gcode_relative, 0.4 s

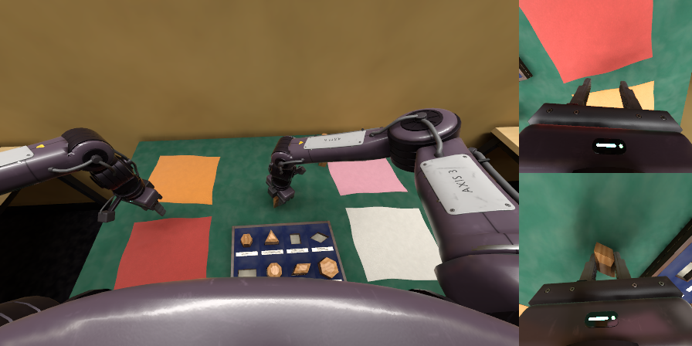R 474 -73 831, 0 0 -100, -82 -57 0, 29. L 380 349 943, 0 0 -100, 30 95 0, 53. Base. Head 0 54. Camera 129 2 1504, 58 0 -82, 0 -100 0

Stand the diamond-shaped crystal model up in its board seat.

T1 G91 G1 X0.0 Y0.2 Z16.1 A0.0 B0.0 C0.0 S24.5
